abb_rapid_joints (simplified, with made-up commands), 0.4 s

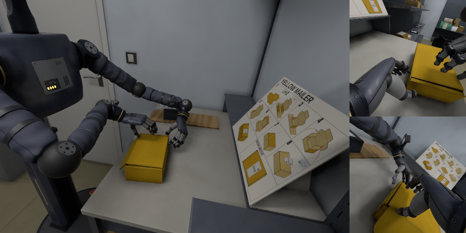R joints 56 5 -99 112 -5 -89 86, 412 141 114, 36 14 -92, 86 34 38, 67, tips 17 5 125, 21 80 125, 2 93 128, -13 81 122, -28 82 110. L joints 37 34 -35 63 102 -81 -31, 515 190 58, -53 -46 -71, -65 76 0, 55, tips 15 -9 125, 23 -75 125, 5 -84 125, -12 -85 121, -28 -87 110. Torso joints 778. Base. Camera 702 -479 564, -21 86 -47, 97 26 4
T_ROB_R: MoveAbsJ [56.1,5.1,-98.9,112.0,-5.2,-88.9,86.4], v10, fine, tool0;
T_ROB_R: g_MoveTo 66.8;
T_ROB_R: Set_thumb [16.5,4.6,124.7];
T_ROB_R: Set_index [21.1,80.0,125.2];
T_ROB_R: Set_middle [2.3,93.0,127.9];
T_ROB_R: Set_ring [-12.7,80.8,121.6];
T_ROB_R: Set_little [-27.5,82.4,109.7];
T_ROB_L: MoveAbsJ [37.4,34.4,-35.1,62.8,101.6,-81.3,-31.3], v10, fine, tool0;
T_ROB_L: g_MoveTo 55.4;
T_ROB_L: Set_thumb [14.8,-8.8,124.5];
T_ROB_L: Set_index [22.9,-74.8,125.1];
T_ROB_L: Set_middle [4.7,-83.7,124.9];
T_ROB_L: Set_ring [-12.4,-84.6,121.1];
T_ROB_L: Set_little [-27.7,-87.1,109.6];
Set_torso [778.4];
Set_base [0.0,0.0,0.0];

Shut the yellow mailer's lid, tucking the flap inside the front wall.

T_ROB_R: MoveAbsJ [56.1,4.7,-96.3,110.4,1.5,-88.3,83.8], v30, fine, tool0;
T_ROB_R: g_MoveTo 47.5;
T_ROB_R: Set_thumb [13.7,18.6,123.3];
T_ROB_R: Set_index [21.1,80.6,125.3];
T_ROB_R: Set_middle [4.4,80.8,125.0];
T_ROB_R: Set_ring [-12.7,80.4,121.6];
T_ROB_R: Set_little [-27.6,82.0,109.6];
T_ROB_L: MoveAbsJ [37.6,34.1,-35.3,62.3,101.9,-82.2,-32.3], v10, fine, tool0;
T_ROB_L: g_MoveTo 55.3;
T_ROB_L: Set_thumb [14.8,-9.8,124.5];
T_ROB_L: Set_index [25.3,-75.4,125.3];
T_ROB_L: Set_middle [4.3,-84.0,125.8];
T_ROB_L: Set_ring [-12.4,-84.2,121.1];
